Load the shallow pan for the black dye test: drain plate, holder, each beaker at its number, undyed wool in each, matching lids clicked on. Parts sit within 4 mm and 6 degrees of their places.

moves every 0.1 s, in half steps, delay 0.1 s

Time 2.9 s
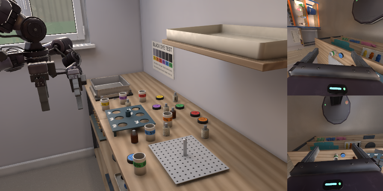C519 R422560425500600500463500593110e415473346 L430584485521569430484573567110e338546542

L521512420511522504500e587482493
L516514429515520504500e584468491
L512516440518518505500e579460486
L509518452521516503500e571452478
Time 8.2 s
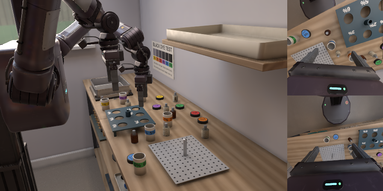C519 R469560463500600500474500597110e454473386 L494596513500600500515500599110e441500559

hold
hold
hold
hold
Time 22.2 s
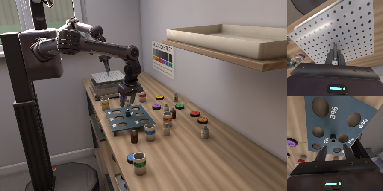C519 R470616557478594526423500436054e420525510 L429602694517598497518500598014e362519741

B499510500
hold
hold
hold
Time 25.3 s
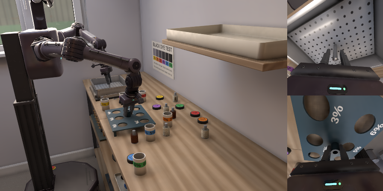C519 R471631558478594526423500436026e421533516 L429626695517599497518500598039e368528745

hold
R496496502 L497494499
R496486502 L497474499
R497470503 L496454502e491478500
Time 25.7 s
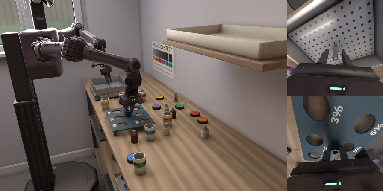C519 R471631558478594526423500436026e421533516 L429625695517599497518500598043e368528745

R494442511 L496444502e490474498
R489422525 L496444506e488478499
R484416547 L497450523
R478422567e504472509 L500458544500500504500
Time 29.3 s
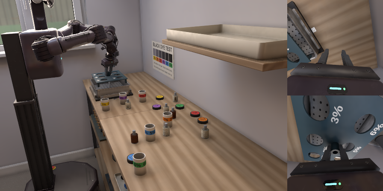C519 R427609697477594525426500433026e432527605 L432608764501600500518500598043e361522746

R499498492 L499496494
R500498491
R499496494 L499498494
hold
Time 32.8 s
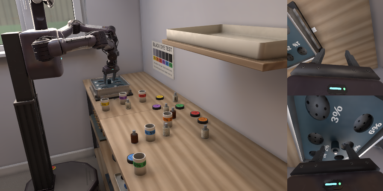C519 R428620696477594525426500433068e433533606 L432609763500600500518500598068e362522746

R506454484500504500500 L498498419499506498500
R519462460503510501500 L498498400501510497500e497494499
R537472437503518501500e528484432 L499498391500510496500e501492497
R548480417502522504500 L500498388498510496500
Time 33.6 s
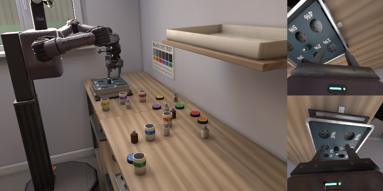C519 R442607673482593532413500451068e441528578 L433609723505600499531499595068e361521746

R554496405503524501500 L499500391499512498500e546490479
R555498404503524501500 L499500391499512498500e550492475
R556498406503524501500 L499500391498510496500e554492469
R555498409503524501500 L499502393498510496500e557494465
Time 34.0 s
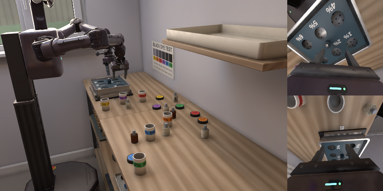C519 R454607653488592537405500468068e441529556 L433609699506600498539500592068e371519741

R553500408503524501500 L499502393497510497500e559496460
R554500407503524501500 L499502391497510497500e562496452
R554500407502524499500 L499502391498510496500e565498444
R554502407502524499500 L499504393498510496500e563500441
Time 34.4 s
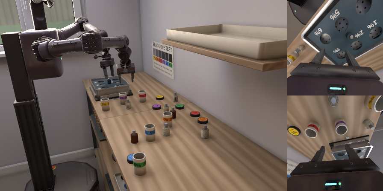C519 R467607632494591541401500487068e436530538 L433610675508600496546500589068e383517732

R555502409503524501500 L498504393497510497500e559502436
R556502411503524501500 L498504393497510497500e556504430
R555502409502524499500 L498506393497510497500e554508425
R553504410502524499500 L498506395498510496500e548510423
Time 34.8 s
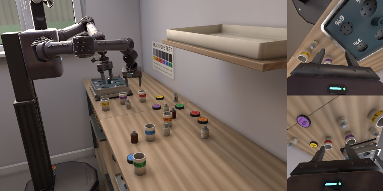C519 R480607611502590543400500505068e429532526 L433611650510599494552500585068e397517718

R553504410502524499500 L498508395498510496500e543510417
R555504409502524499500 L498508395497512497500e537510413
R555504409502524499500 L497510396497512497500e531514413
R553506410502524499500 L497516396497510497500e526520411
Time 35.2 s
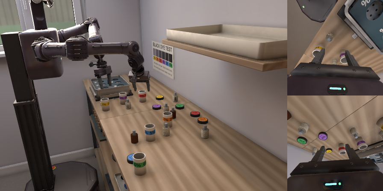C519 R493609590510589544403500524068e424533519 L433613626511599492559500581068e407519699

R553508410501524497500 L499520410497508497500e518520419
R553508410501526497500 L499524435498506496500
R554508412504526498500 L498520461499504498500
R554510412503524497500 L498508486
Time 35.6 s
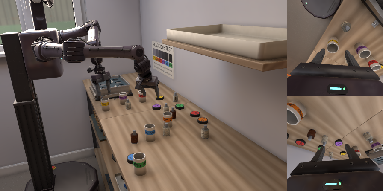C519 R506611569519588543409500542068e421535516 L434618606512599490564500577068e411523681

R554512412501524497500
R552516412501524497500
R546520422501522497500e524510529
R533524441501518497500
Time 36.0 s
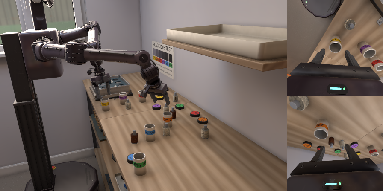C519 R517614552527587541417500556068e424537518 L434619604512599489565500576068e411524680

R519518465501512497500
R504508485
hold
hold
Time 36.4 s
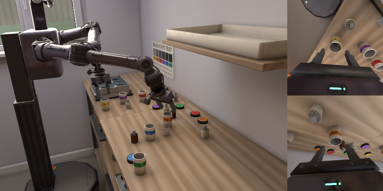C519 R524619540533586539424500565068e426539521 L434619604512599489565500576068e411524680

hold
hold
R497498503
R496498506 L497500503
R494498507 L496500506
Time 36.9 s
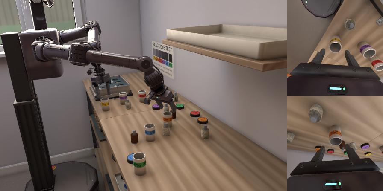C519 R525618540533586538424500565068e426539521 L434619604512599489565500576068e411524680

hold
R495496504
hold
hold
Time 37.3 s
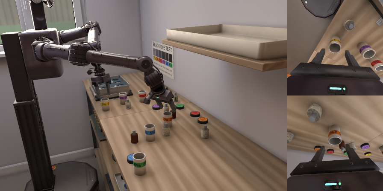C519 R524618541533586538424500565068e426539521 L434619605512599489565500576068e411524680

L497512499499502498500
L497528499
L498542501499502498500
L500548500
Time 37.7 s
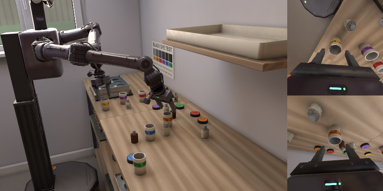C519 R524618541533586538424500565068e426539521 L434624604513598489566500575068e412526680

L498536501
L496516502
hold
hold
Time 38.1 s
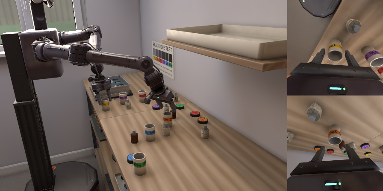C519 R524618541533586538424500565068e426539521 L434630604513598488566500575068e413531679

hold
hold
L499500503500500500477
hold
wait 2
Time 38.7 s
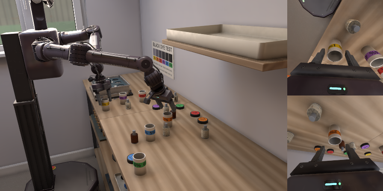C519 R524618541533586538424500565068e426539521 L434630604513598489566500575068e413531679

hold
hold
hold
hold
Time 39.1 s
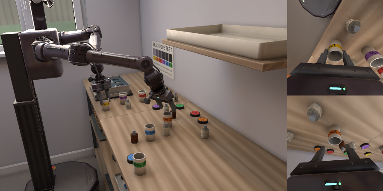C519 R524618541533586538424500565068e426539521 L434630604513598488566500575046e413531679

L498496501
L496486502
L497472503500498500500e497480503
L501454522500492500500e495470522
L506440543500488500500e491466539
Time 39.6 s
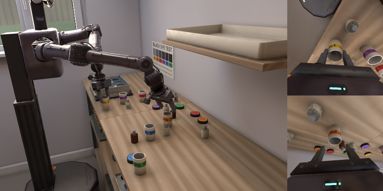C519 R524618541533586538424500565068e426539521 L434626605513598489565500576046e412529679

L516440570500484500500e486464561
L523450589500482500500
L527460598500480500500
L528468599500480500500
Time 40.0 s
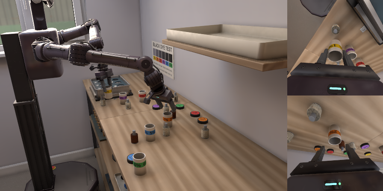C519 R524618541533586538424500565068e426539521 L438614621515598490555500584046e409521693

L527474602500482500500
R496498500 L525478603500482500500e465488569
L519482605500480500500e462488566
L514484608500480500500e460494562
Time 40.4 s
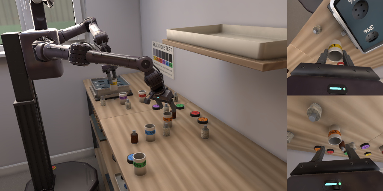C519 R524619541533586538424500565068e426539521 L445609644516598492541500591046e402518711

L508486609500480500500e456498562
L501488609500480500500e452502559
L492490609502480499500e447502557
L486494610502482499500e443504554
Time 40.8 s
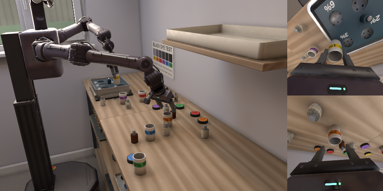C519 R524618541533586538424500565068e426539521 L446606668517598495527501596046e391517726

L481494608500482500500e440506552
L476496607501480502500
L475500608500480500500
L474504606500482500500
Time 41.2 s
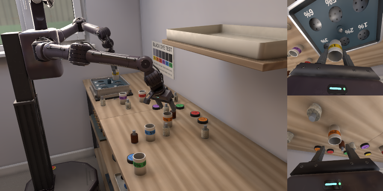C519 R524618541533586538424500565068e426539521 L442605693517598497512500599046e376519738

L476508606500482500500e442514531
L478512602502480499500
L485520584502484499500
L490528560501488502500
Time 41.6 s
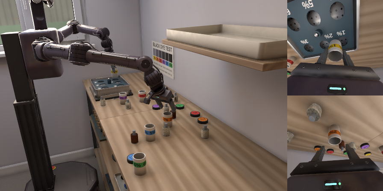C519 R524618541533586538424500565068e426539521 L438608715518598500498500600046e361523746

L496520530500492500500
L498508510
L498502501
hold
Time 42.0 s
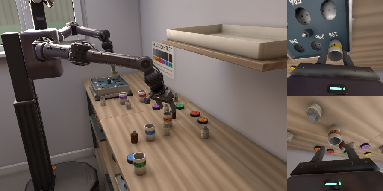C519 R524618541533586538424500565068e426539521 L437612721518598501493501600046e358526748

L497498499
hold
R496500502
R496512502498500501500 L498502501
R496526502 L497508499
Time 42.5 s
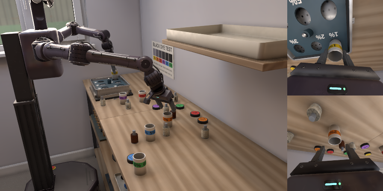C519 R524619541533586538424500565068e426539521 L437612721518598501493500600046e358526748

R498540501 L497520499
R497546499 L497530499
R496534500 L497538499
R496514502 L496540500
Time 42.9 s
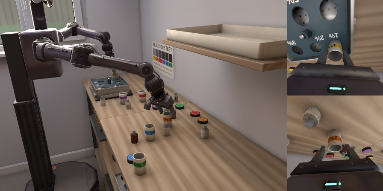C519 R524627541532587538424500565068e428543523 L437616721518598501493500600046e359527748

R496502502 L496530500e514504496
L496516502
R496498500
hold
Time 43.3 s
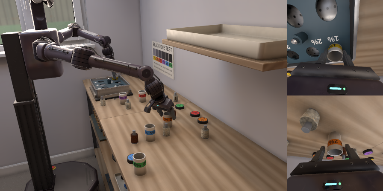C519 R524629541533587538424500565068e428545524 L437623721518598501493500600046e360528748

hold
R496498502501500502477 L498500501500500500522
hold
hold
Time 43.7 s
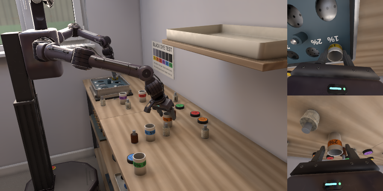C519 R524630541532587538424499565068e428545524 L437623721518598501493500600046e360529748

hold
hold
hold
hold
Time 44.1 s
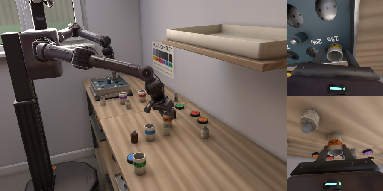C519 R524630541532587538424499565047e428545524 L437623721518598501493500600068e360529748

hold
R498494501499500498497 L496492500
R498486501 L496468500
R494474505 L501442502
R483464525 L519444507501500506500
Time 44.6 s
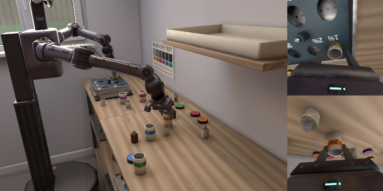C519 R524629541532587538424500565047e428544524 L437620721518598501493500600068e359528748

R472460550 L538460516500500513500
R463464574 L562472525499500516500
R455470589e478486477 L576480531499500518500e603478442
R453472594e484486485 L569484526499500518500e600482435
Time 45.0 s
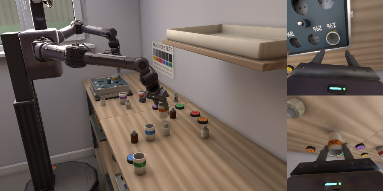C519 R518620554533587537424500565047e423541517 L448610725508600500493500600068e369523743

R451476595 L552488518500500513500
R448478594 L525494511
R449476596
R449478596 L495498504
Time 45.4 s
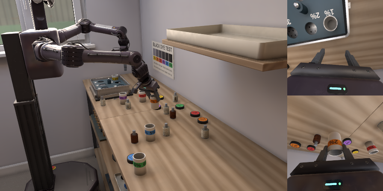C519 R508615574533587537424500565047e419539514 L458608728499600500493500600068e385521732

R450480598e519494518
R453484599e524492524
R454484596e528494527
R451486595e531496534 Le506498493
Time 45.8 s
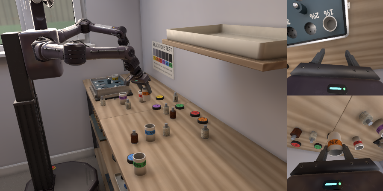C519 R497612596533587537424500565047e422538516 L457608729500600500493500600068e385521733

R449486596e534496542
R451486595e538500549
R454482596e538492555
R451488595
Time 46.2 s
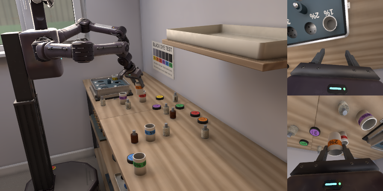C519 R486608618532587537424500565047e429537525 L457608729500600500493500600068e385520732

R451488595
R451488595
R451490595e533492582
R451490595502500499500
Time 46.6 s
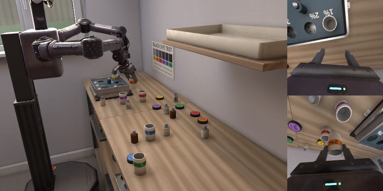C519 R476606639532587537424500565047e437536539 L457608729500600500493500600068e385520732

R451490595
R451492595
R451494595e512494600
R450496593
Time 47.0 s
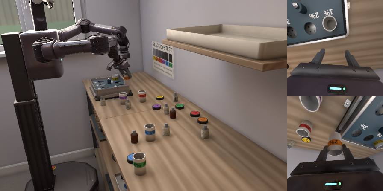C519 R465605661533587538424500565047e442535558 L457608729500600500493500600068e385521732

R450496593
R452498592
R452500592e483500598
R452506592e476504601
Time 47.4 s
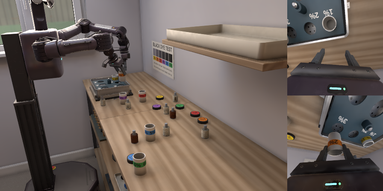C519 R455605682532587537424500565047e441534581 L457608729500600500493500600068e385521732

R454512587e471512595
R461522568e471514577
R473526547
R488518521
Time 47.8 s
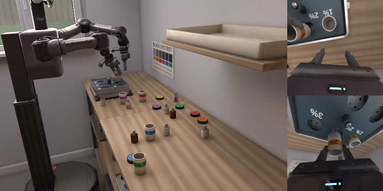C519 R445609700533587537424500565047e435536601 L457609729500600500493500600068e385520732

R497506503
hold
hold
hold
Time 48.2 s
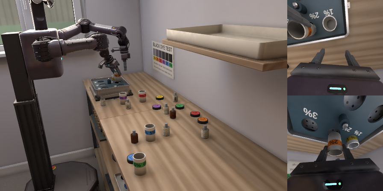C519 R445611702533587538424500565047e434537604 L458608729500600500493500600068e385520732

hold
hold
hold
R499498492 L498498495
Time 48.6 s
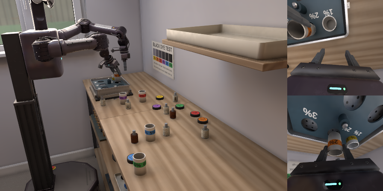C519 R445611702533587538424500565047e434537604 L457608729500600500493500600068e385520732

L497496493
R499498494
hold
hold
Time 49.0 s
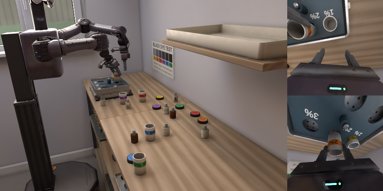C519 R445611702533587538424500565047e434537603 L457608728500600500493500600068e385520732

R497500497
R496504495
R495508494
R495518494
R496528495
